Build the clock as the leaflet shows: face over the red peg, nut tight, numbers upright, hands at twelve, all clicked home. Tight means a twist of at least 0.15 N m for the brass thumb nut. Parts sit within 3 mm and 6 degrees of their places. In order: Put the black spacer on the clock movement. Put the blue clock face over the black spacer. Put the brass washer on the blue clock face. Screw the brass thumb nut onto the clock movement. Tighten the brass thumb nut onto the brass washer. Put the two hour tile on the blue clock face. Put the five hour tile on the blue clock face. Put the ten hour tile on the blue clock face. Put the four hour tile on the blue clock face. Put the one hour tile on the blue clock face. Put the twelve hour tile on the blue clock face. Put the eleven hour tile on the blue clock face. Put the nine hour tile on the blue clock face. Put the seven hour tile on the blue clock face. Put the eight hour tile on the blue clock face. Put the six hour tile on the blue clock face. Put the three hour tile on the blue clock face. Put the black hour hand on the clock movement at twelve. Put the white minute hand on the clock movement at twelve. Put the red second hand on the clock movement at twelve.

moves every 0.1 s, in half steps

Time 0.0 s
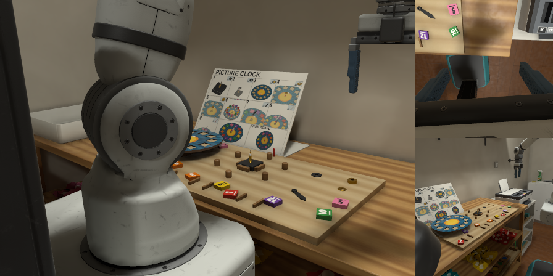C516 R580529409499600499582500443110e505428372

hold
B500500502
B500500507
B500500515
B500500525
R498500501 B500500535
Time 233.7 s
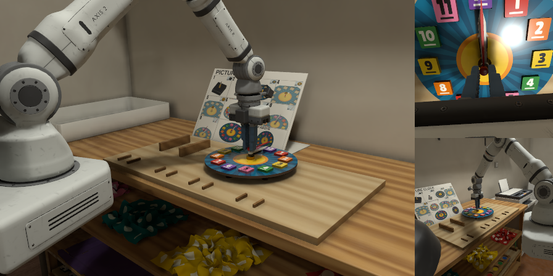C516 R528584509501600500576499435013e474459470

R502504508
hold
R500506500
hold
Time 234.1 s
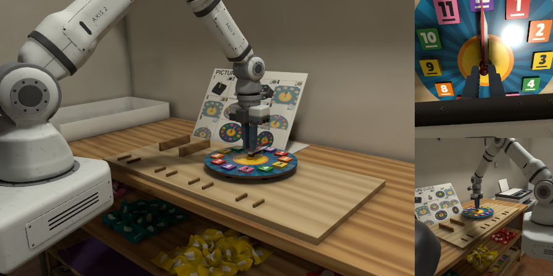C516 R528584509501600500576500435013e474459470

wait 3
R502506499
R505504497
hold
R506506499
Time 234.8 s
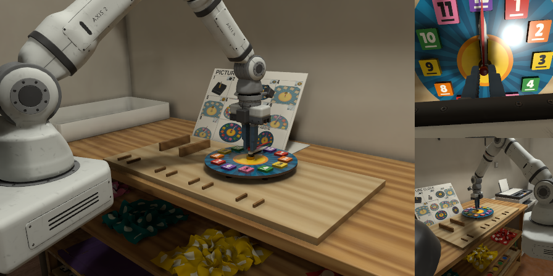C516 R528584509500600500576500435013e475459470

R505504497
R504504498
R502504499500504500500
R502506499
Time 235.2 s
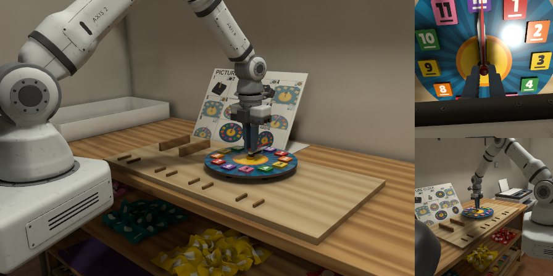C516 R529584509500600500576500435013e475459470

R500506500500500500500
R500506500500494500500
R500504500500494500500
R498504501500500500500
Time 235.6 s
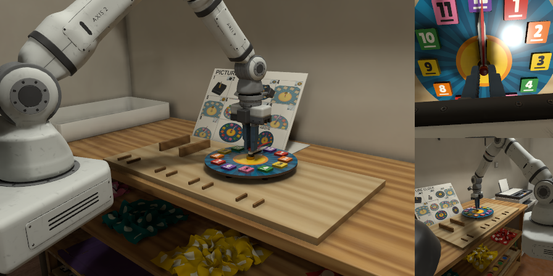C516 R529584509500600500577500436013e475459470

R498506501500506500500
R498506501500506500500
R498504501500502500500
R496504502500494500500
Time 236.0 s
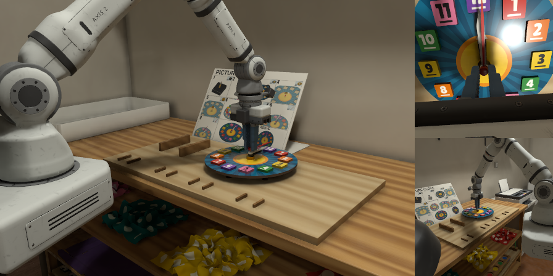C516 R529584509501600500575500434013e475459470

R498506501498492501500
R498506501498498501500
R501506502501504502500
R501504502501508502500
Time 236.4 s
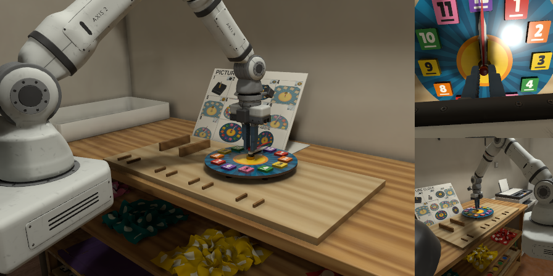C516 R529584509500600500576500435013e475459470

R501504502500504500500
R503506501500496500500
R502506499502492499500
R504504498
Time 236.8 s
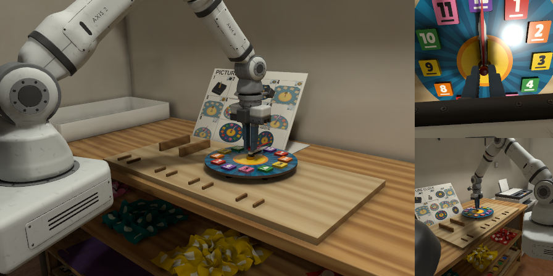C516 R529584509500600500577500436013e475460470

R504504498500502500500
R504506498498508501500
R501506497
R500506496499498498500
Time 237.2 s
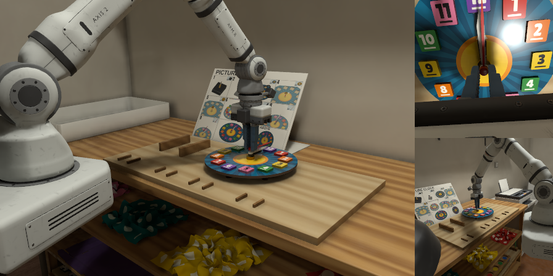C516 R529584509500600500575500434013e475460470

R500504496500492500500
R499506498500494500500
R497506499500502500500
R500500500500506500500
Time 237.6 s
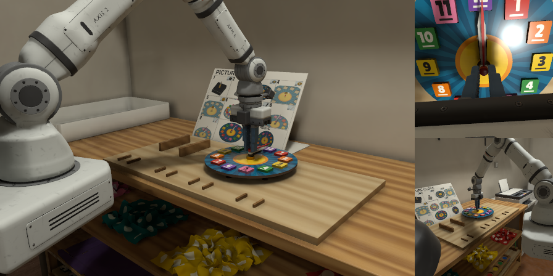C516 R529585509500600500577500436013e475460470

R502500499
R502502499
R500504500
R500506500
R500508500
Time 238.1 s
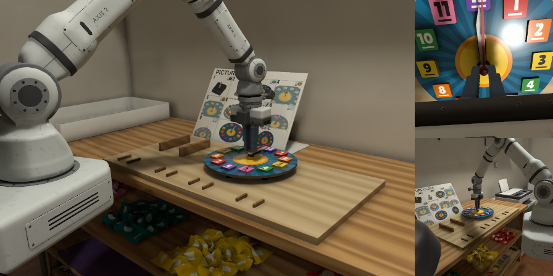C516 R529585509500600500576500435013e475460470

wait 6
R502506499
hold
R499506498
R498506501
hold
R501506502500500500500
hold
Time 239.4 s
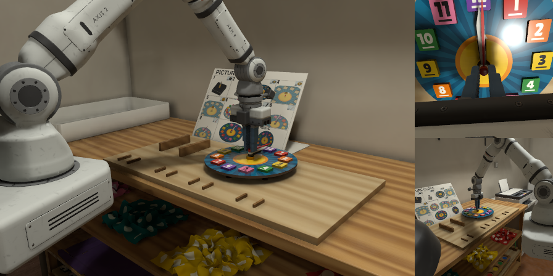C516 R529585509500600500576500435013e475460470

hold
R503508501
R504506500
hold
R504506498
R504506495
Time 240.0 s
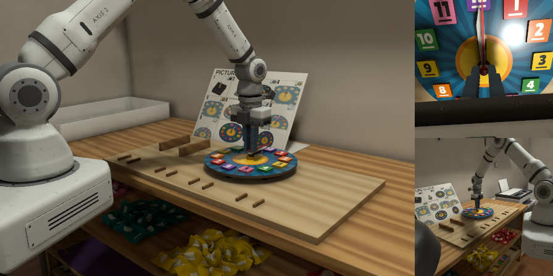C516 R529585509499600501576501434013e475460470

hold
R502506495
R500506496
hold
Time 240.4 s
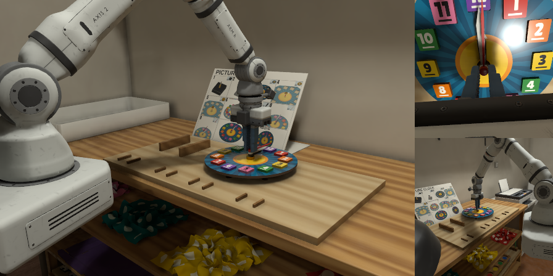C516 R529585508500600501576501434013e475460470

R499506494
R495506496
R496508497
hold
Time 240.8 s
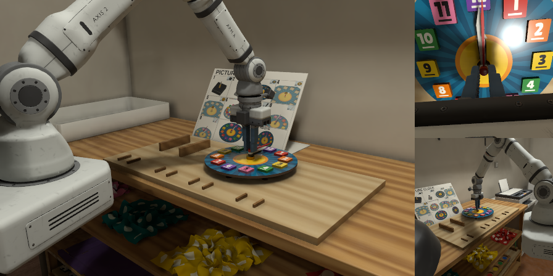C516 R529585508501600501576500434013e475459470

R496506500
R494506501
R496508502
R497506504
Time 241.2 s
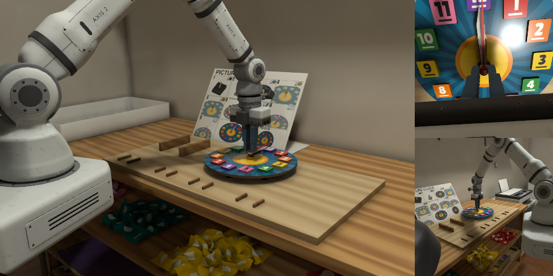C516 R529585509501600500576500434013e475460470

R498506505
R500506504
R502508504
R503506505
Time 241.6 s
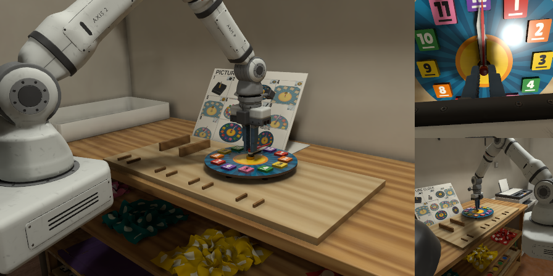C516 R529585509500600500576500435013e475460470

R505506504
R505506502
hold
R506506499
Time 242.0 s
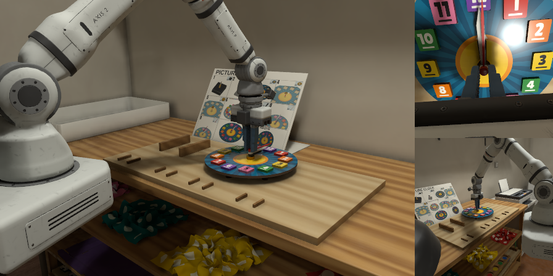C516 R529585509499600500576501434013e475460470

R505506497
R504506495
R503506494
R502506492
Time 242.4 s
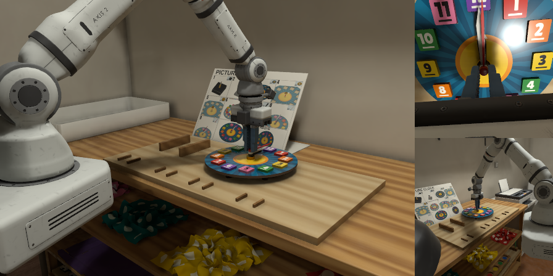C516 R529585509500600501576501435013e475460470

R501506493
R500506491
R497508490
R495506491
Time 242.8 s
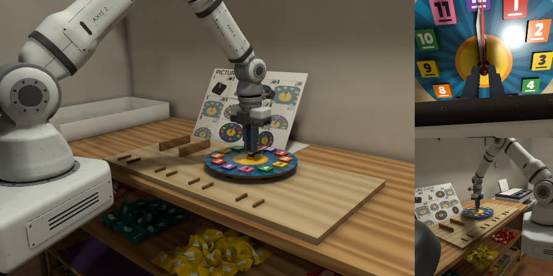C516 R529585509500600502576501434013e475459470

hold
R495508496
R496508497
R497506499
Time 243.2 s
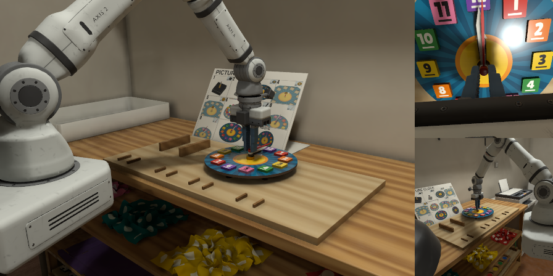C516 R529585508501600501576500434013e475459470

R498506501
R499508503
hold
R499506503
hold
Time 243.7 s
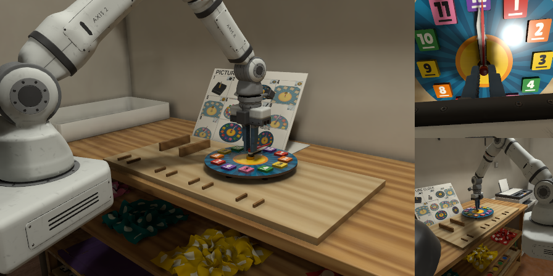C516 R529585509500600500576500434013e475460470

R502506504
hold
R505506504
R506506503
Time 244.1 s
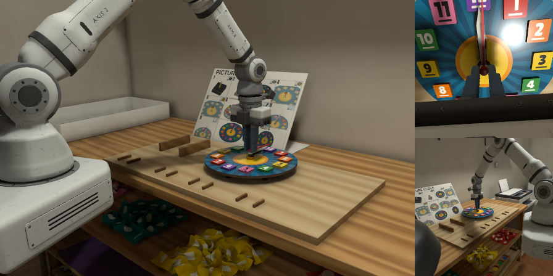C516 R529585509500600500576500435013e475460470

R505506502
R504506500
hold
R506506499501502497500
hold
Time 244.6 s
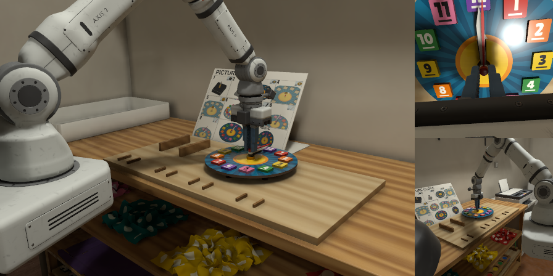C516 R529585509500600501575501434013e475460470

R507506496499496498500
R507506496499492498500
hold
hold
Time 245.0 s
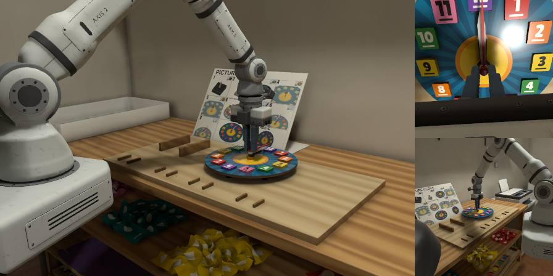C516 R529585509500600501577501436013e475460470

R507506496499496498500
R509508495499494498500
R509510495
R509514495
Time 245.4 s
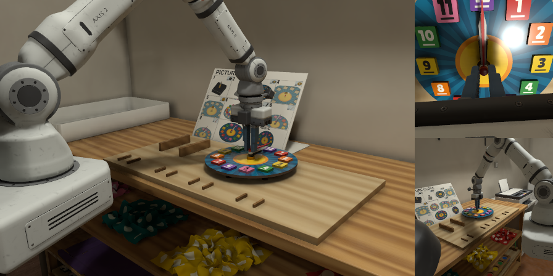C516 R529585509500600501579501439013e476460470

R509518495
R509522495
R509526495
R509528495
